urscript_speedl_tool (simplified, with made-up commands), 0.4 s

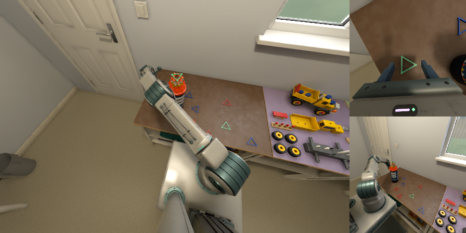R -126 726 689, 26 92 31, 77 -1 -63, 73. Base. Camera 1539, 0 87 48, 100 0 0

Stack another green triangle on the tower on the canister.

speedl(in_tool([-0.021, 0.000, 0.051, -0.05, -0.02, 0.14]), a=5)
rq_move(86)
set_base([0.000, 0.000, 0.000])
